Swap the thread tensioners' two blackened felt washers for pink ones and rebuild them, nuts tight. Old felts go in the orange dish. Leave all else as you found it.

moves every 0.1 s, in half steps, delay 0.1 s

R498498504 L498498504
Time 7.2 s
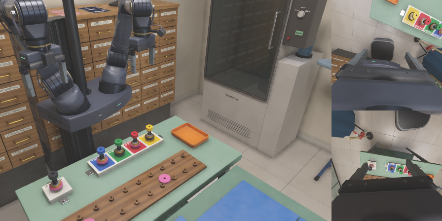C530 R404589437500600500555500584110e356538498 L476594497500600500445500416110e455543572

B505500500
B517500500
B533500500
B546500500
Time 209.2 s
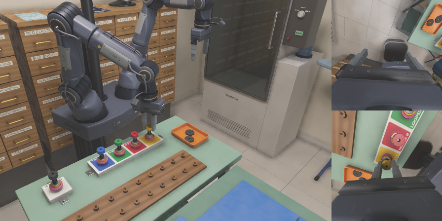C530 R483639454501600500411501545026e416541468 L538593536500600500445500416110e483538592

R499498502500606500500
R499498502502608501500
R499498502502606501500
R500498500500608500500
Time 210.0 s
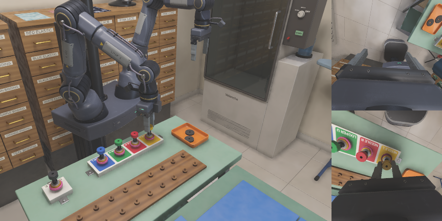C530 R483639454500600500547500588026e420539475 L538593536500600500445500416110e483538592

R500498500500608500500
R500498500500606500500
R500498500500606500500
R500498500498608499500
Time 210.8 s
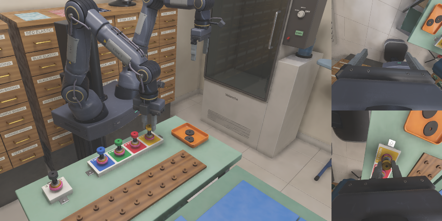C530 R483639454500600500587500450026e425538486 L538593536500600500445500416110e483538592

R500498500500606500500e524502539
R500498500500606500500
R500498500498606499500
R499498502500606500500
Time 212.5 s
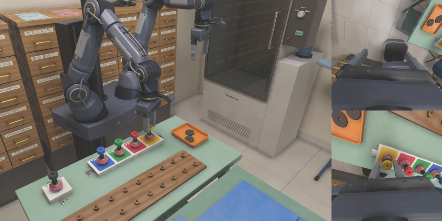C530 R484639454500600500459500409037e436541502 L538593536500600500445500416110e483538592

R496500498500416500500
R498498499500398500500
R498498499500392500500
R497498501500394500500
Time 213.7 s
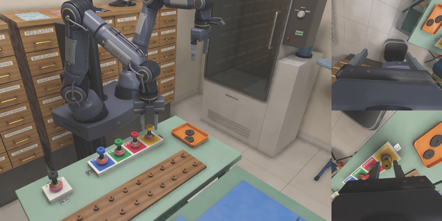C530 R483639454500600500598500522037e423539481 L538593536500600500445500416110e483538592

R497500501500396500500
R497498501500396500500
R497498501500396500500
R500498500500392500500
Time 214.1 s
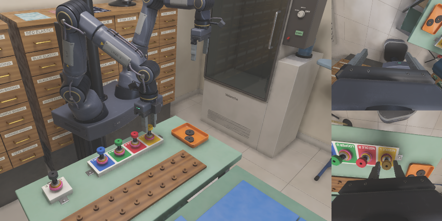C530 R483639454500600500553500585037e420539476 L538593536500600500445500416110e483538592

R499498502500392500500
R497498501500394500500
R497500501500394500500
R499500502500392500500e498502490
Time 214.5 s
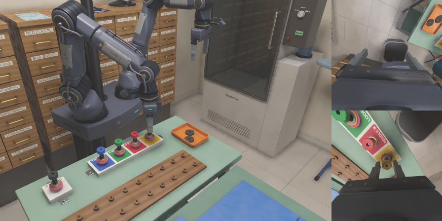C530 R483639454500600500475500597037e418540472 L538593536500600500445500416110e483538592

R500498500498394499500
R499498502500392500500
R497500501500396500500
R497500501500396500500
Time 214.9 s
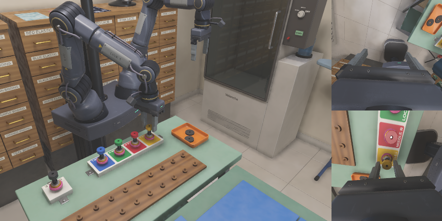C530 R483639454500600500414500550037e417541469 L538593536500600500445500416110e483538592

R497498501500392500500
R500498500500392500500
R500498500500394500500
R497500501500394500500
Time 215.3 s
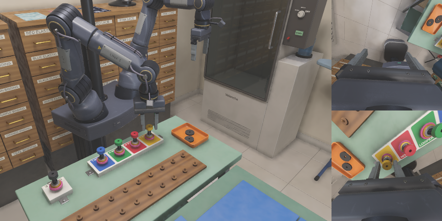C530 R484639454500600500404500473037e416542466 L538593536500600500445500416110e483538592

R497500501500394500500
R499498502500394500500
R499498502501400498500
R497498501501440498500
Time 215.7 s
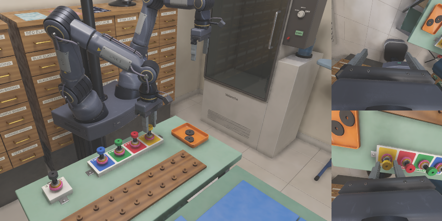C530 R484639454500600500452500412037e415544462 L538593536500600500445500416110e483538592

R497498501500478500500
hold
R499500502500500500463
hold
hold
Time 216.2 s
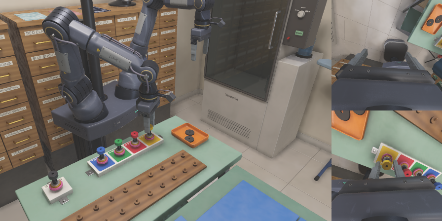C530 R483639454500600500469500405037e414544461 L538593536500600500445500416110e483538592

hold
hold
hold
R499498502500508500500
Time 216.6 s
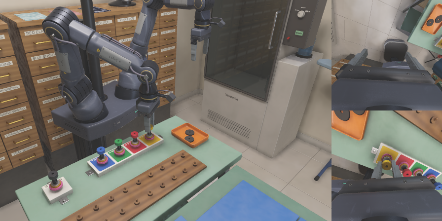C530 R483639454500600500469500405027e414544461 L538593536500600500445500416110e483538592

R497498501500546500500
R499498502500584500500
R499498502500602500500
R499498502500606500500
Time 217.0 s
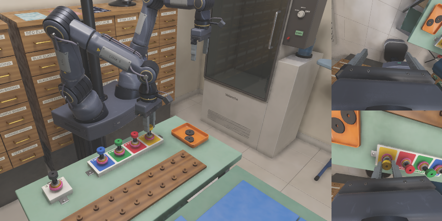C530 R483639454500600500440500420027e414544462 L538593536500600500445500416110e483538592

R499498502500608500500
R499498502500608500500
R499498502500608500500e510492522
R499498502500606500500
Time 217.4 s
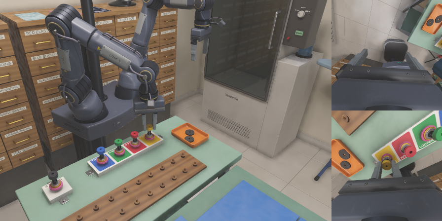C530 R483639454500600500401500487027e415543465 L538593536500600500445500416110e483538592

R499498502500606500500
R499498502500606500500
R499498502500606500500
R499498502500606500500
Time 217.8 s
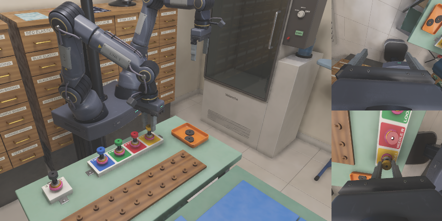C530 R483639454500600500422500562027e417541470 L538593536500600500445500416110e483538592

R499498502500606500500
R499498502500608500500
R500498500500604500500
R500498500500606500500
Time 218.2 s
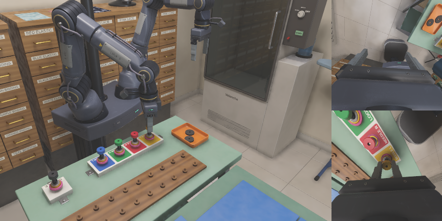C530 R483639454500600500490500599027e418540473 L538593536500600500445500416110e483538592

R500498500500606500500
R500498500500608500500
R500498500500606500500
R500498500500608500500e516496527
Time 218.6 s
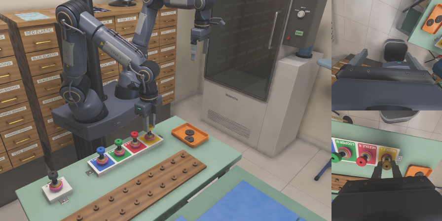C530 R483639454500600500564500577027e420539477 L538593536500600500445500416110e483538592

R500498500500606500500
R500498500500604500500
R500498500500604500500
R500498500498608499500
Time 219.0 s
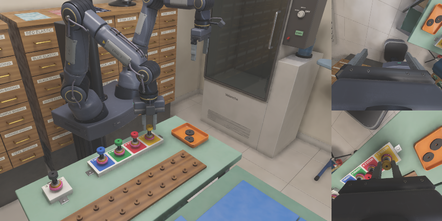C530 R483639454500600500600500508027e423538482 L538593536500600500445500416110e483538592

R500498500498606499500
R498498499500606500500
R498498499500606500500
R498498499500606500500
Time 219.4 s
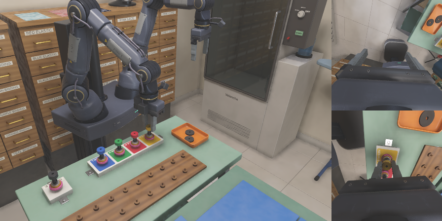C530 R483639454500600500575500433027e427538488 L538593536500600500445500416110e483538592

R498498499500606500500
R498498499500606500500e531508544
R497498501500604500500
R497498501500600500500
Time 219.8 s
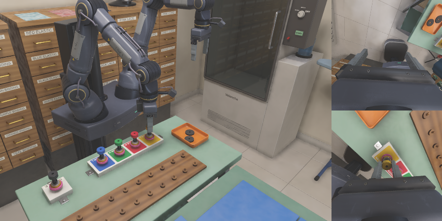C530 R483639454500600500505500400027e432539496 L538593536500600500445500416110e483538592

R497498501500562500500
hold
hold
hold
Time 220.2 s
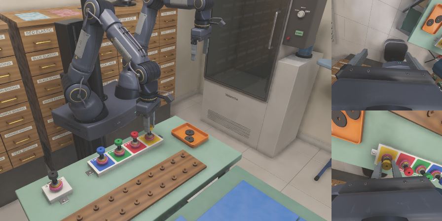C530 R483639454500600500458500409027e436541502 L538593536500600500445500416110e483538592

R499498502500500500510
hold
hold
hold
hold
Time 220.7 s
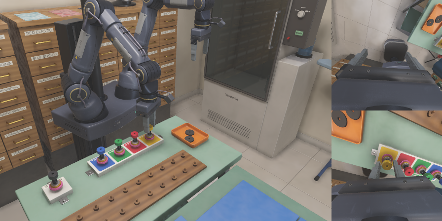C530 R484639454500600500458500409037e436541502 L538593536500600500445500416110e483538592

hold
R498500499500476500500
R498500499500434500500
R496498500500404500500
R496498500498394499500
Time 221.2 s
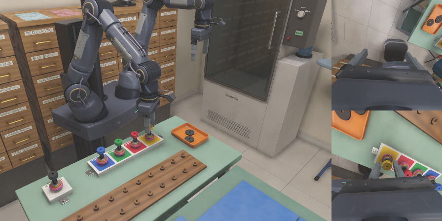C530 R484640454500600500479500402037e434540499 L538594536500600500445500416110e483538592

R498498499498392499500
R500498500500392500500
R499498502500392500500
R497500501500394500500
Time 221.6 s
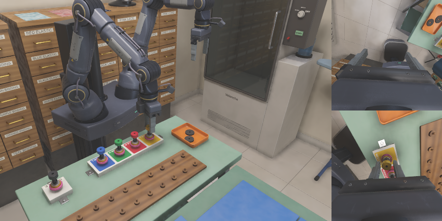C530 R484639454500600500556500417037e428538491 L538593536500600500445500416110e483538592

R497498501500394500500
R498498499500396500500
R497498501500396500500
R497500501500394500500
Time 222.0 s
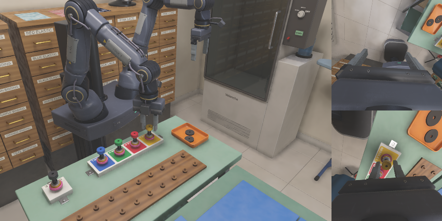C530 R483639454500600500598500482037e424538484 L538593536500600500445500416110e483538592

R497500501500394500500
R499498502500392500500
R499498502500394500500
R498500499500394500500
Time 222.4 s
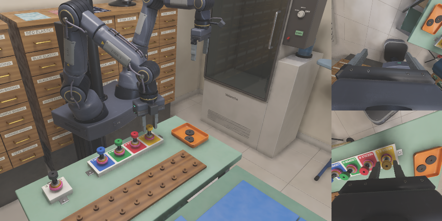C530 R483639454500600500582500558037e421539478 L538593536500600500445500416110e483538592

R497500501500392500500
R499498502500394500500
R499498502498392499500
R498498499498392499500
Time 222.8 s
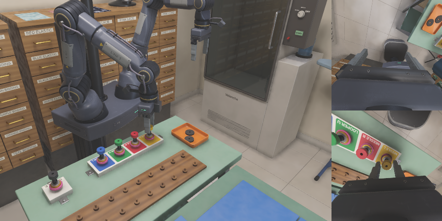C530 R483639454500600500516500599037e419540474 L538593536500600500445500416110e483538592

R497498501500394500500
R497500501500394500500
R497500501500394500500
R497498501499392502500
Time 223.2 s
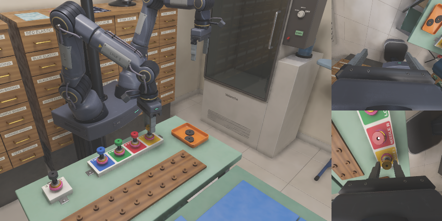C530 R483639454501600500440500580037e417541470 L538593536500600500445500416110e483538592

R500498500500394500500
R500500500500392500500e498504490
R497500501500394500500
R499498502498394499500
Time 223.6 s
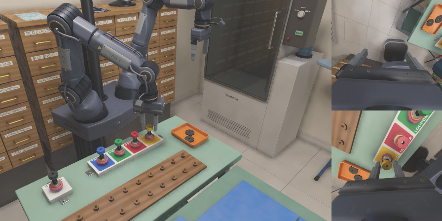C530 R483639454500600500401500513037e416542467 L538593536500600500445500416110e483538592

R497498501498394499500
R497498501500394500500
R497500501500394500500
R500500500500392500500
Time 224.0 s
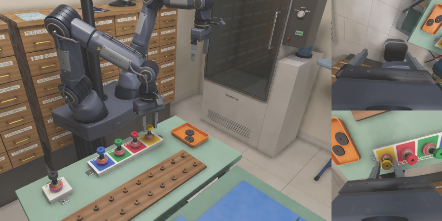C530 R483639454500600500422500438037e415543464 L538593536500600500445500416110e483538592

R499498502500418500500
R499498502500460500500
hold
hold
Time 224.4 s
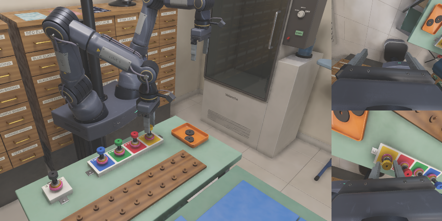C530 R483639454500600500468500405037e414544461 L538593536500600500445500416110e483538592

R497498501500502500463
hold
hold
hold
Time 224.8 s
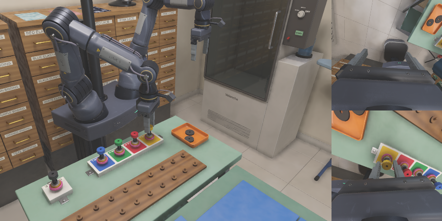C530 R483639454500600500468500405028e414544461 L538593536500600500445500416110e483538592

hold
hold
R499500502500524500500
R499500502500566500500
R499500502501594498500
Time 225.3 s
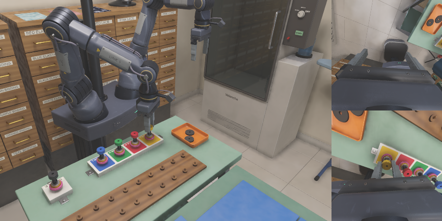C530 R483639454500600500462500408027e414544462 L538593536500600500445500416110e483538592

R499500502501604498500
R499500502500606500500
R499500502500608500500
R499500502501608498500
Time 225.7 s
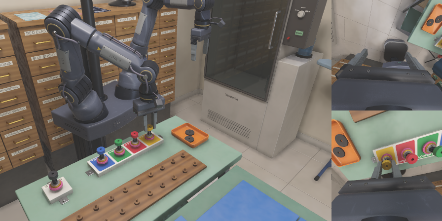C530 R483639454500600500409500458027e415543464 L538593536500600500445500416110e483538592

R499500502501608498500
R499500502501606498500e509492519
R499500502501604498500
R499500502500604500500
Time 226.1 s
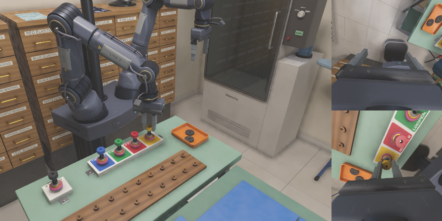C530 R483639454500600500407500537027e417542468 L538593536500600500445500416110e483538592

R499500502500606500500
R499500502498606499500
R500500500498608499500
R500500500500606500500
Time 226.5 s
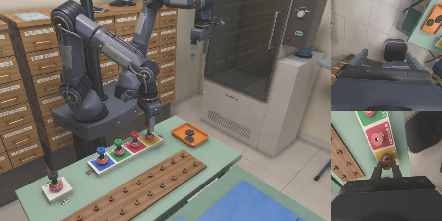C530 R483639454500600500461500592027e418540471 L538593536500600500445500416110e483538592

R500500500500606500500
R500500500498606499500
R500500500498608499500
R500500500500606500500
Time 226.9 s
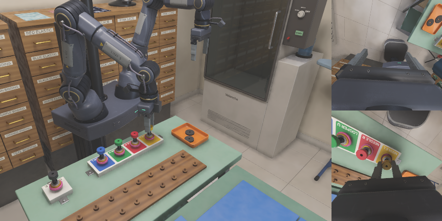C530 R483639454500600500539500592027e420540475 L538593536500600500445500416110e483538592

R500500500500606500500
R500500500498608499500e516496529
R500500500498604499500
R500500500500608500500
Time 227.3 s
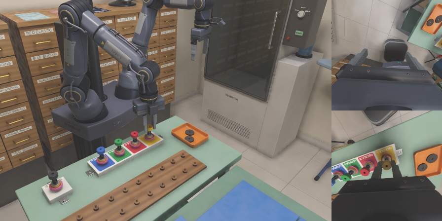C530 R483639454500600500593500537027e422539480 L538593536500600500445500416110e483538592

R500500500500606500500
R500500500500606500500
R500500500500608500500
R500500500500608500500
